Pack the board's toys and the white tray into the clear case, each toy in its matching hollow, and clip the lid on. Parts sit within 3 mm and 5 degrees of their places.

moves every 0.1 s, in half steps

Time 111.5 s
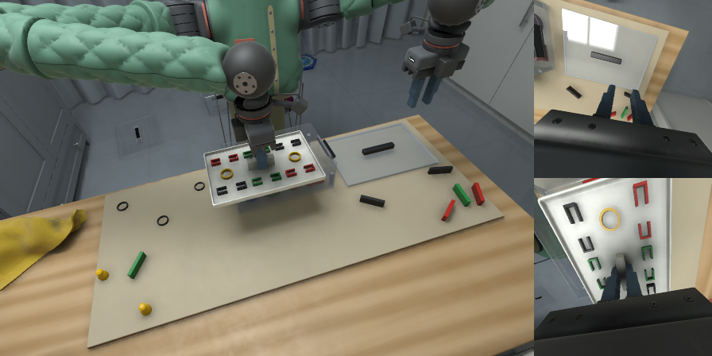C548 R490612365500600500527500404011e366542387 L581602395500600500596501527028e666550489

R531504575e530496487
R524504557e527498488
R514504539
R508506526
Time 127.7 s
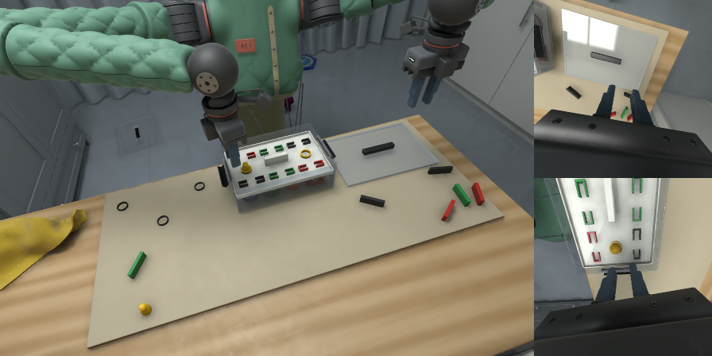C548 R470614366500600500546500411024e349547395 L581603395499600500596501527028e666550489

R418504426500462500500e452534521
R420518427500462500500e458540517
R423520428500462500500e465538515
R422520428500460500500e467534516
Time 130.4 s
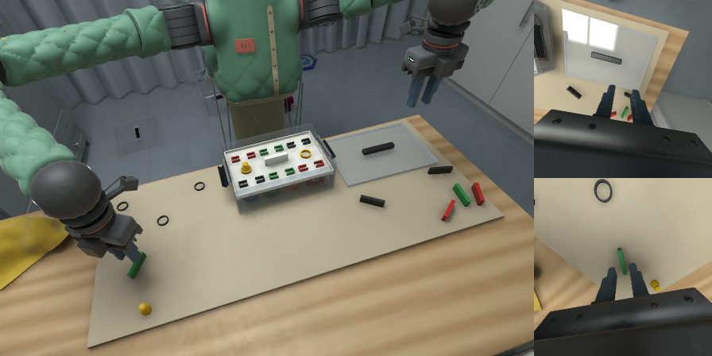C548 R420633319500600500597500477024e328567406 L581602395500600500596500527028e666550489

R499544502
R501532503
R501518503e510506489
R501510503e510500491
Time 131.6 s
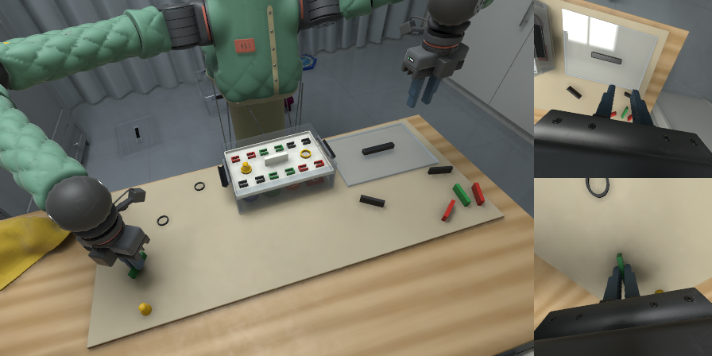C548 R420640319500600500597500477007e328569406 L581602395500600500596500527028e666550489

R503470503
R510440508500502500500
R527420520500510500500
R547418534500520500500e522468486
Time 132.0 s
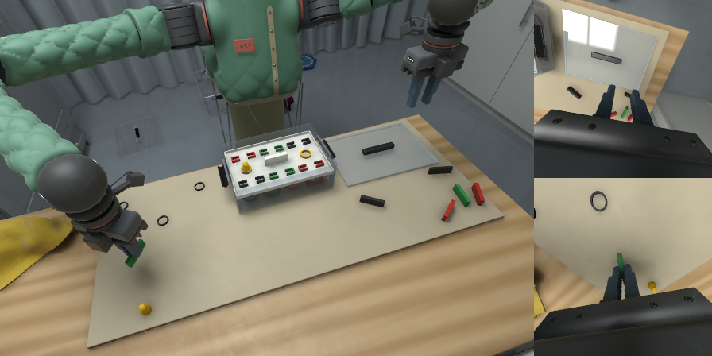C548 R424628322500600500596500472007e328566406 L580602395500600500596500527028e666550489

R568432543500528500500e531466479
R582452550500532500500e537468475
R587472554500534500500
R588482557500534500500
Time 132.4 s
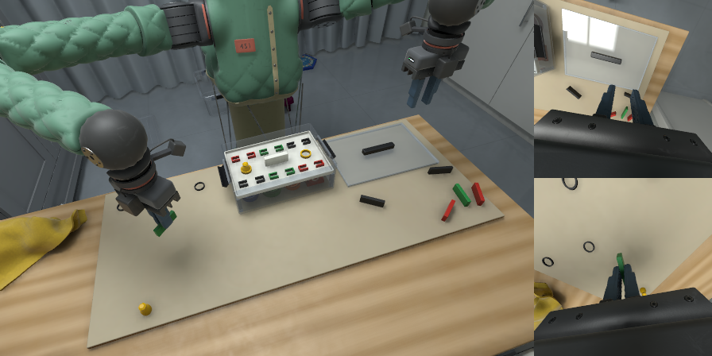C548 R442619333500600499586500449007e334559402 L581603395500600500596500527028e666550489

R588486558501534498500
R588486558501534498500e552478466
R590486557500534500500e557472465
R592486558500534500500e562476463
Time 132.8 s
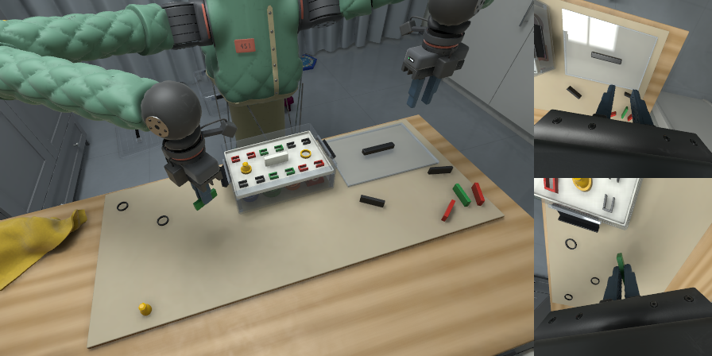C548 R461616345499600499570500429007e344553396 L581602395500600500596500527028e666550489

R588488558501534498500e563478465
R589486559501536498500
R588486558501536498500
R586488556500534500500
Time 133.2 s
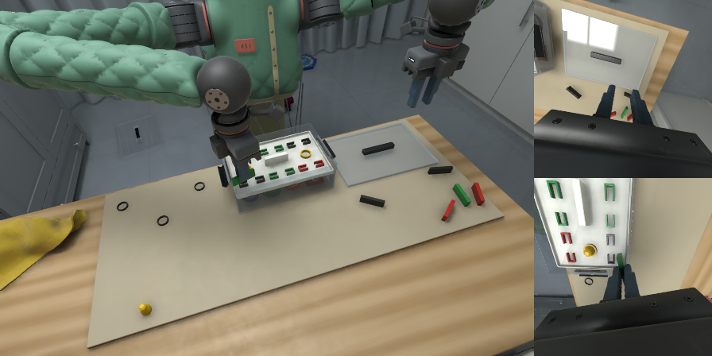C548 R481614357500600500549500413007e357547390 L581603395500600500596501527028e666550489

R588490557500534500500e582474467
R584496555501532498500e580474471
R565512544501526498500
R541526529501516498500
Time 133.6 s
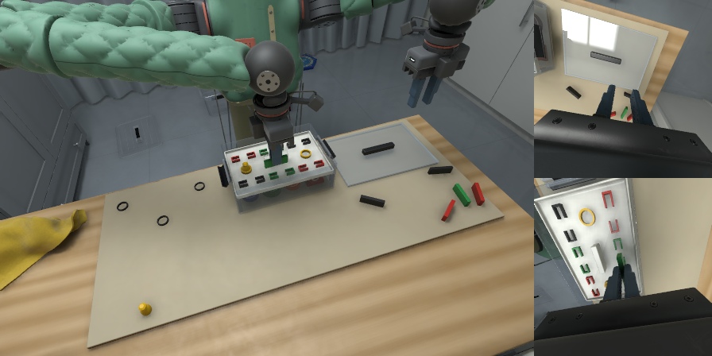C548 R498615367500600500529500404007e372541384 L581603395499600500596501527028e666550489

R520530516
R504524506500502500500
R501516504
R499510502
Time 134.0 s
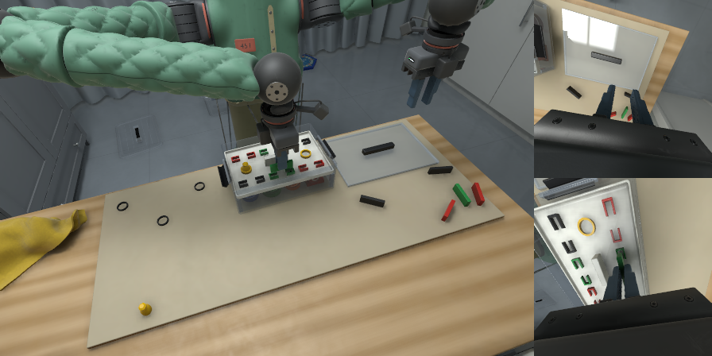C548 R499621369500600500528500404007e376544382 L581603395500600500596500527028e666550489

R499506502
R497504501
hold
R497500501
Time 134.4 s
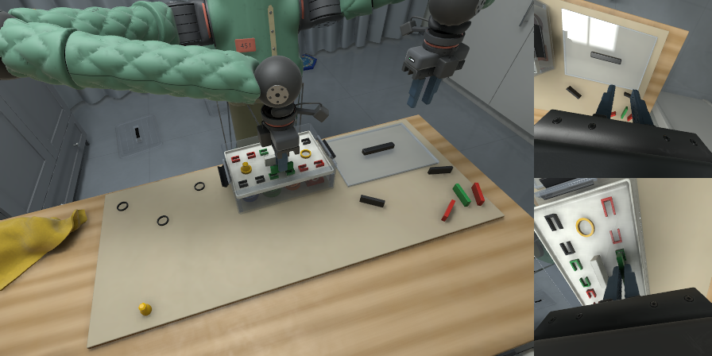C548 R499622369500600500528500404007e376544382 L581603395500600500596501527028e666550489

hold
R497498501
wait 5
R496498501
hold
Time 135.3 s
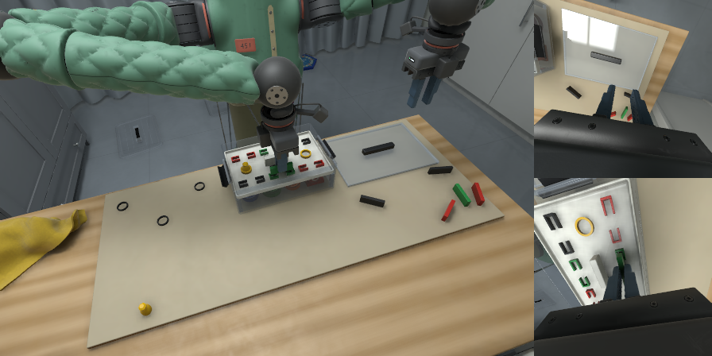C548 R499622368500600500528500404007e376545382 L581603395500600500596501527028e666550489

hold
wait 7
R499500502
R499504502
R497508501
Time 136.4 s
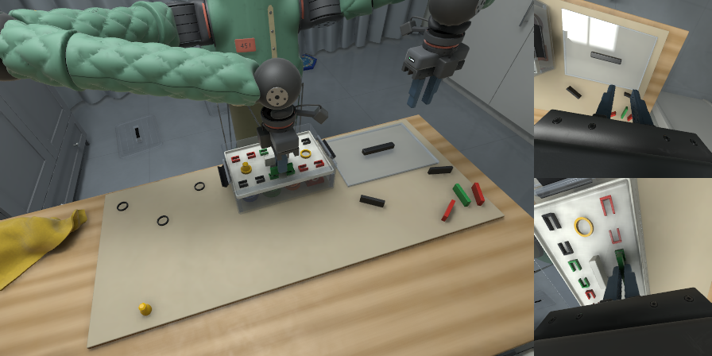C548 R499623368500600500528500404007e376545382 L581603395500600500596501527028e666550489

R497510503
R497510503
R497508501
hold
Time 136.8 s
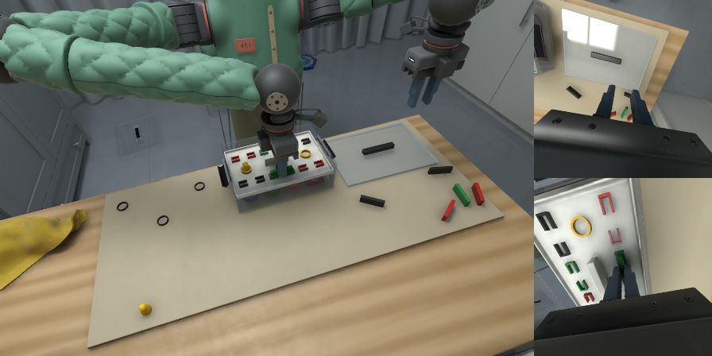C548 R499625369500600500528500404007e376546381 L581603395500600500596501527028e666550489

R497498501
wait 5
R499498502500500500511
hold
hold
hold
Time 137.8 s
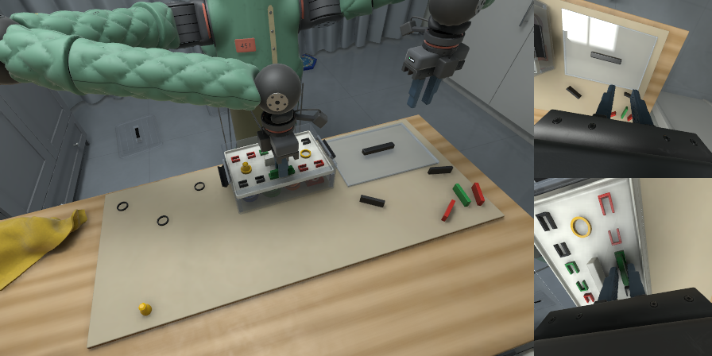C548 R499625369500600500528500404018e376546381 L581603395500600500596501527028e666550489

R497496501498500499512
R494478498
R488452492
R470446470
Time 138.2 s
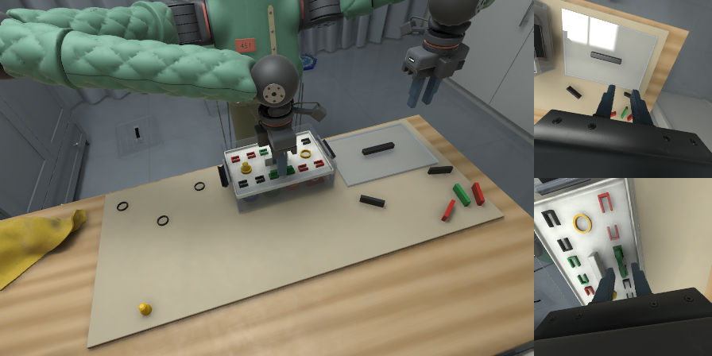C548 R498621368500600499528499404030e374545382 L581603395500600500596501527028e666550489

R447460447
R430482433e454514516
R427498425e455520514
R425506425e460524511
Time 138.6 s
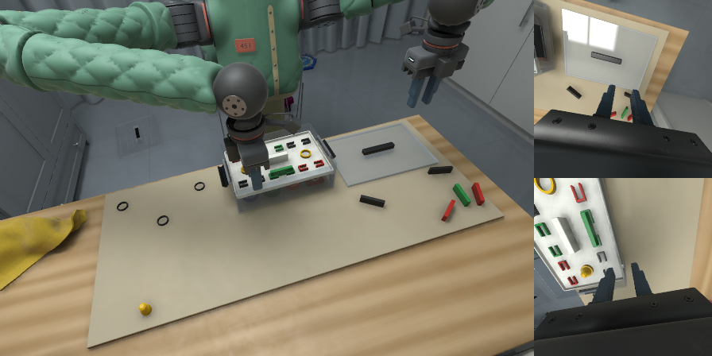C548 R485616354500600500528500404030e363546387 L581603395500600500596501527028e666550489

R425508425e463528510
R425508425e467526510
R427508425e474524508
R425508425e476522507
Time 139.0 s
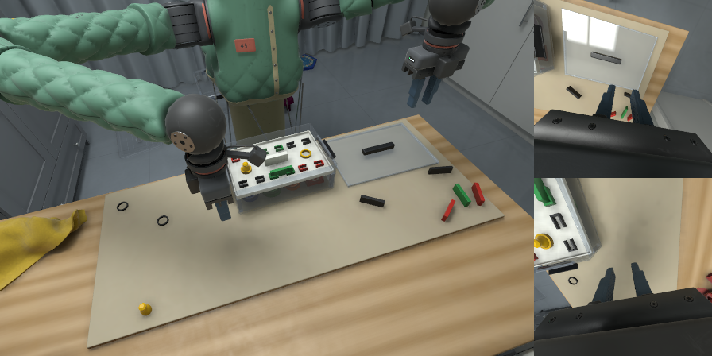C548 R467619335500600500528500404030e354551390 L581603395500600500596501527028e666550489

R425508425e479524505
R423506424e484522503
R426506427e489518502
R426506427
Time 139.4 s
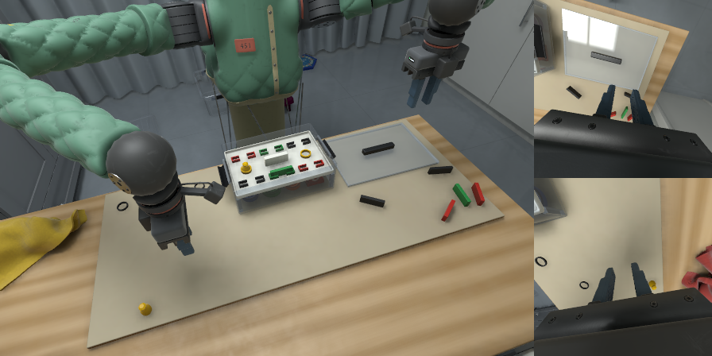C548 R451621318500600500528500404030e349554392 L581603395500600500596501527028e666550489

R427508425
R429508426
R427508425
R435512437
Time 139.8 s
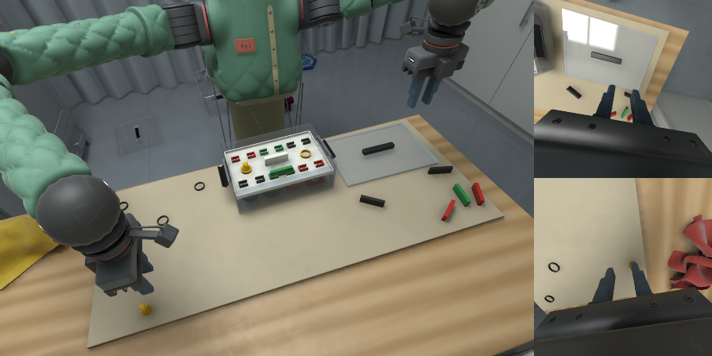C548 R435623301500600500528500404030e347559393 L581603395500600500596500527028e666550489

R455520454e513516488
R475522474e515512486
R491518490e515512486
R497514501
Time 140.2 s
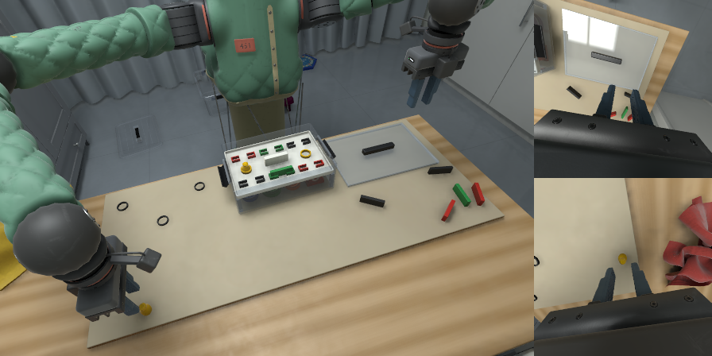C548 R430628296500600500528500404030e347561392 L581603395500600500596500527028e666550489

R499508504
R499502502
hold
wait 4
R501496503
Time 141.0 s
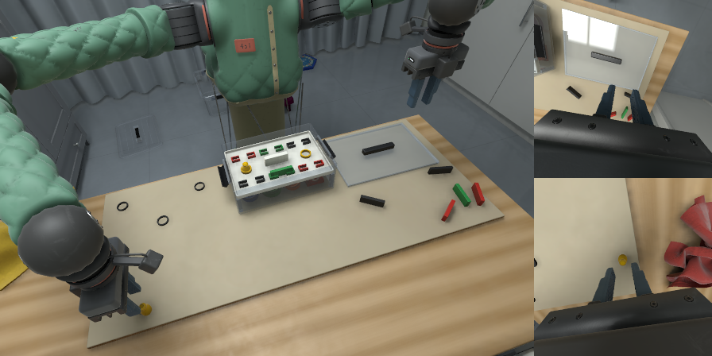C548 R430629296500600500528500404030e347561392 L581603395500600500596500527028e666550489

hold
hold
hold
R499520502
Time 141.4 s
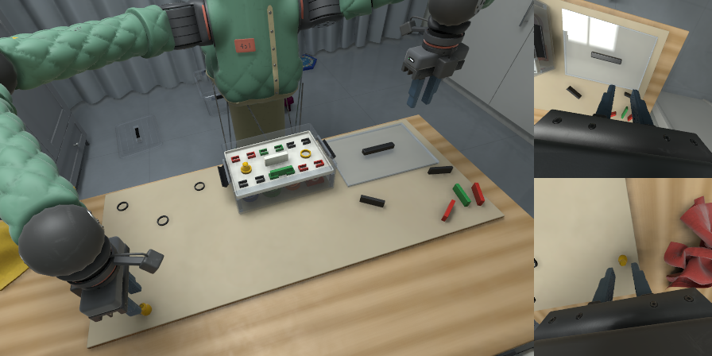C548 R430629296500600500528500404030e347561392 L581603395500600500596500527028e666550489

R499540502
R499540504
R499526504
R499514502
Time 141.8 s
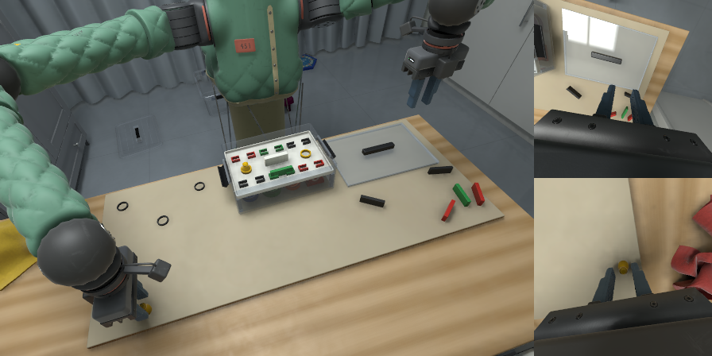C548 R430638297500600500528500404030e347565391 L581603395500600500596500527028e666550489

R499508502
hold
hold
R499498502500500500478
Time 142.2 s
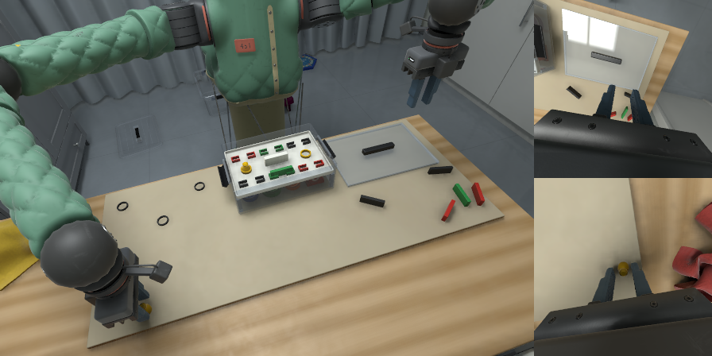C548 R430639297500600500528500404030e347566391 L581603395500600500596500527028e666550489

hold
hold
hold
hold
hold
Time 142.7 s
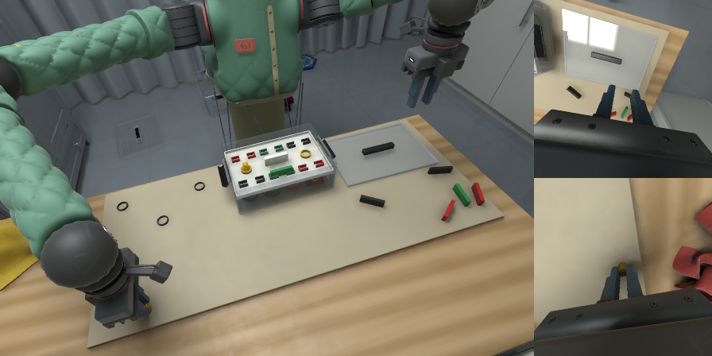C548 R430639297500600500528500404013e347566391 L581603395500600500596500527028e666550489

R504468506
R512440515500500500504e511476498
R532428535
R552432557
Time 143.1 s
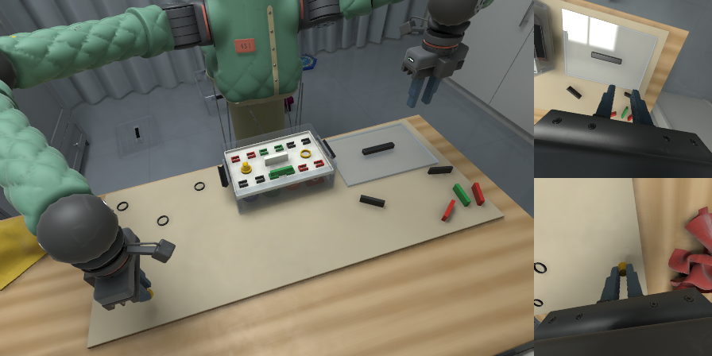C548 R434629300500600499528499404013e347561392 L581602395500600500596500527028e666550489

R563450569
R569464575
R573476577e523484489
R572480578e526482488
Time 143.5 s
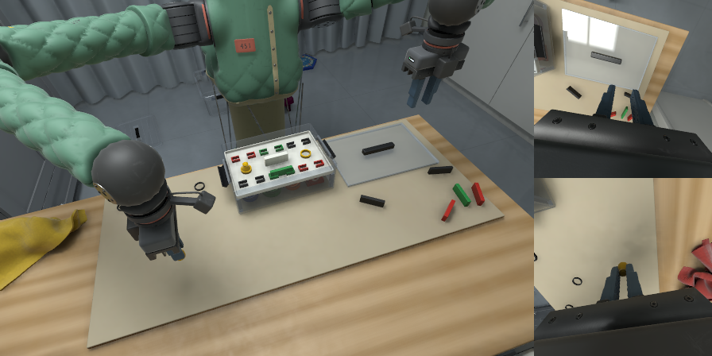C548 R451620318500600499528499404013e348556393 L581603395500600500596500527028e666550489

R574482579e528484487
R575482582e533484484
R572482578e536486483
R572482578e538484482
